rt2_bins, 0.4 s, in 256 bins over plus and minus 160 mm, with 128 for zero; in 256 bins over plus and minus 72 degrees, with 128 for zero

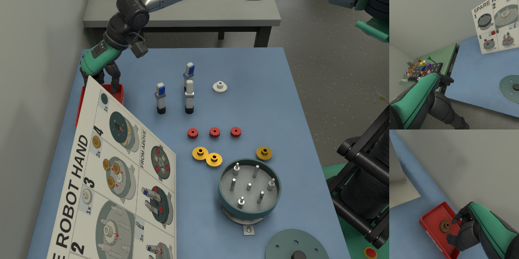R 609 -588 76, -1 0 -100, 95 -31 -1, 14, tips 15 26 124, 15 67 125, 7 44 70, -10 40 62, -22 40 56. L 543 178 241, 0 0 -100, -100 0 0, 96, tips 15 12 123, 21 -106 124, 4 -106 125, -12 -107 122, -28 -104 102. Base. Camera 849 8 686, -42 -46 -78, -75 66 2

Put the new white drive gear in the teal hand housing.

0 56 161 158 128 128 130 217 128 128 128 128 128 128 128 128 130 128 128 130 128 128 129 128 128 128 128 128 128 0 128 128 128 128 128 128 128 128 128 128 128 128 128 128 128 128 128 128
